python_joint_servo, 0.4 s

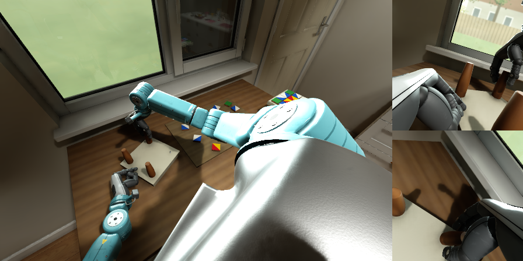R joints 42 34 -24 81 36 -85 20, 544 -341 863, -30 3 -95, 95 -11 -30, 35, tips 15 22 124, 21 72 125, 4 72 125. L joints 38 -5 -75 57 -60 -22 162, 485 -202 811, 18 -87 -46, -98 -11 -16, 0, tips 21 -44 80, 17 -48 125, 6 -43 74. Torso joints 327. Base. Head -57 47. Camera 102 -67 1383, 37 -58 -73, -84 -54 0
right.servo_j([0.736, 0.600, -0.418, 1.410, 0.622, -1.491, 0.353])
right.gripper.move(0.035)
right.move_thumb(0.015, 0.022, 0.124)
right.move_index(0.021, 0.072, 0.125)
right.move_middle(0.004, 0.072, 0.125)
left.servo_j([0.660, -0.085, -1.313, 0.994, -1.041, -0.378, 2.825])
left.gripper.move(0.000)
left.move_thumb(0.021, -0.044, 0.080)
left.move_index(0.017, -0.048, 0.125)
left.move_middle(0.006, -0.043, 0.074)
torso.move(0.327)
base.move(0.000, 0.000, 0.000)
head.move(-1.003, 0.813)

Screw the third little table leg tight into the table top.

right.servo_j([0.872, 0.631, -0.521, 1.183, 1.030, -1.449, -0.691])
right.gripper.move(0.036)
left.servo_j([0.659, -0.095, -1.312, 0.958, -1.054, -0.370, 2.838])
left.move_thumb(0.022, -0.045, 0.081)
left.move_index(0.014, -0.057, 0.126)
